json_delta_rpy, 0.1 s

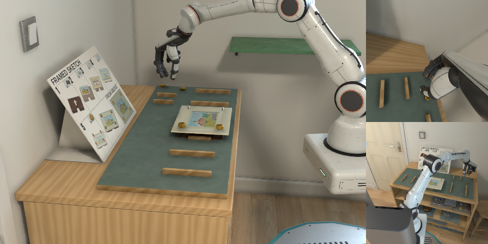R 653 -496 101, -2 0 -100, 65 -76 -1, 32, tips 21 40 176, 33 93 178, 9 93 177, -14 58 93, -31 55 84. Base. Camera 709 1332 664, -6 -92 -39, -100 7 -1

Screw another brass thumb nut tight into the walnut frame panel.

{"arm": {"position": {"x": 5.8, "y": -17.8, "z": -4.3}, "rotation": {"roll": 0.0, "pitch": 0.1, "yaw": 2.2}, "grip": 0.24}}
